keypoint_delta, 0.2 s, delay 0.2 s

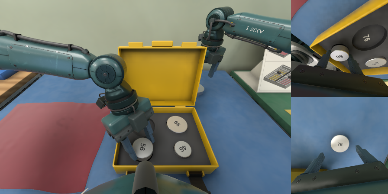R 234 279 444, 1 100 0, 97 -1 26, 100. L -9 309 150, 29 91 -30, 71 0 71, 54. Base. Head 0 42. Camera 1183, 0 67 74, 100 0 0

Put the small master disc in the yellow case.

R500500500 L500506500493501492507501507 E500500
